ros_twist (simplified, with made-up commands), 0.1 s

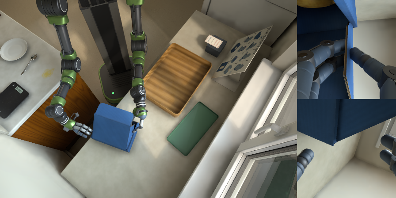R 689 -288 918, 63 65 -42, 6 49 87, 95, tips 0 -56 145, 12 55 147, -12 56 147. L 750 -11 935, 67 -64 -37, 73 65 19, 0, tips 0 11 145, 12 -7 146, -12 -3 146. Base. Camera 1046 45 2120, -36 8 -93, 28 96 -3

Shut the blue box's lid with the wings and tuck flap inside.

right_twist: {linear: {x: 0.081, y: 0.109, z: -0.006}, angular: {x: 0.01, y: -0.10, z: 0.04}}
right_gripper: {position: 0.095}
right_thumb: {thumb_x: 0.000, thumb_y: 0.000, thumb_z: 0.000}
right_index: {index_x: 0.000, index_y: 0.000, index_z: 0.000}
right_middle: {middle_x: 0.000, middle_y: 0.000, middle_z: 0.000}
left_twist: {linear: {x: 0.000, y: 0.000, z: 0.000}, angular: {x: 0.00, y: 0.00, z: 0.00}}
left_gripper: {position: 0.000}
left_thumb: {thumb_x: 0.000, thumb_y: 0.000, thumb_z: 0.000}
left_index: {index_x: 0.000, index_y: 0.000, index_z: 0.000}
left_middle: {middle_x: 0.000, middle_y: 0.000, middle_z: 0.000}
cmd_vel: {linear: {x: 0.000, y: 0.000}, angular: {z: 0.00}}
